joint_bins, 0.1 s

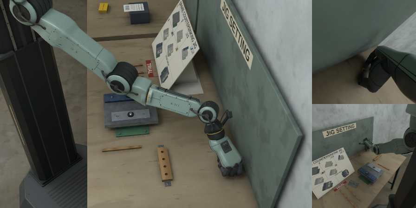R joints -25 48 37 -26 -57 46, 807 273 -3, 1 0 -100, 98 -22 1, 3, tips 23 39 129, 25 71 130, 8 52 82, -13 48 73. Torso joints 660. Base. Camera 1232 -551 1223, -50 51 -70, 71 70 0

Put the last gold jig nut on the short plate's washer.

128 128 129 128 127 128 0 128 128 128 128 128 128 128 128 127 128 128 127 128 128 128 128
